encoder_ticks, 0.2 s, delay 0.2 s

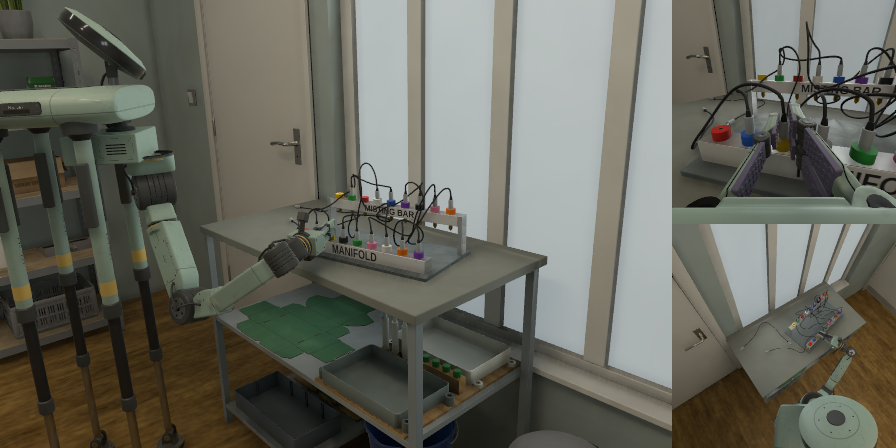R joints 62 29 -27 99 -72 88 -56, 724 -117 883, 49 87 4, 87 -49 1, 11. Torso joints 575. Base. Camera 706 -1586 1313, 3 96 -27, 100 -4 -4
2757,2379,1736,3180,1224,3053,1412,11,575,0,0,2048

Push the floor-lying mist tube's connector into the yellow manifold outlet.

2759,2378,1738,3187,1223,3054,1421,24,574,0,0,2048
